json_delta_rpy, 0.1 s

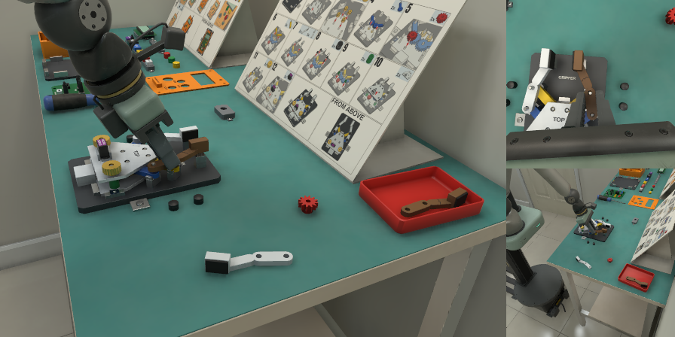R 538 138 50, 40 6 -91, 16 -99 0, 15. Camera 410 -401 363, 38 77 -52, 90 -43 3

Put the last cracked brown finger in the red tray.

{"arm": {"position": {"x": 2.0, "y": -1.0, "z": 5.2}, "rotation": {"roll": 0.4, "pitch": 0.3, "yaw": -0.5}, "grip": 0.00}}
